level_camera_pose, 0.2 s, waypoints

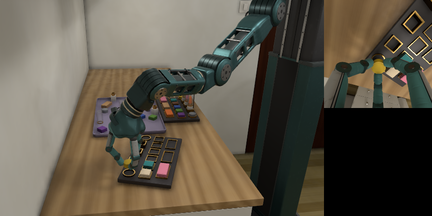R -89 452 711, 0 100 1, 100 0 -1, 24, tips 0 -19 152, 18 11 152, -18 10 152. Base. Camera 510, 1 37 93, 100 -2 0
R478613428500600501600500499024t500500500i500500500m500500500 B500500500

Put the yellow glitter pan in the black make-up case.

R478614427500600500600500499010t500510496i487493494m513493494
